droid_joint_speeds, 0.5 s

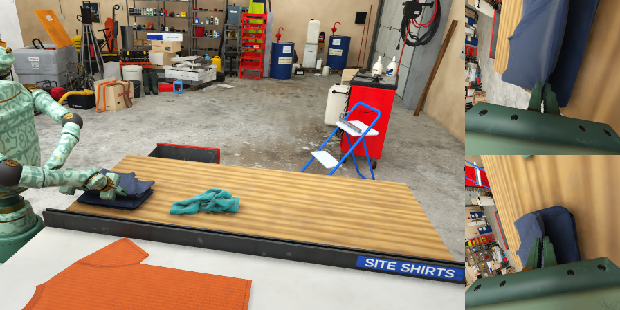R joints 73 27 -94 72 109 -31 51, 589 -34 898, 32 67 -68, -9 -69 -72, 6. L joints 82 -22 -120 68 122 -137 135, 400 -14 900, 31 67 -67, -8 -69 -72, 6. Torso joints 375. Base. Camera 1131 -1360 1697, -4 91 -40, 100 5 3

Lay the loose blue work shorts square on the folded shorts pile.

[-0.10, 0.03, 0.09, -0.05, 0.10, -0.01, -0.19, 0.94, -0.25, -0.04, 0.15, -0.22, -0.15, -0.24, 0.04, 0.96, -0.001, 0.000, 0.000, 0.000]
